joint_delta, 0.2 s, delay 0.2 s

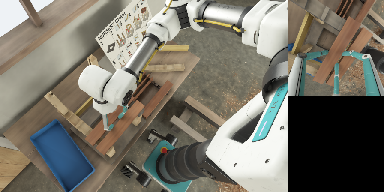R joints 62 18 -95 115 65 -88 -82, 366 72 210, -10 0 -99, -99 0 10, 49, tips 0 -36 199, 23 16 198, -23 16 198. Torso joints 470. Base. Camera 176 205 966, 18 -36 -92, -79 -60 8

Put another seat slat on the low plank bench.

R528574525581531476497485t500514498i498490499m502490499 B500500500
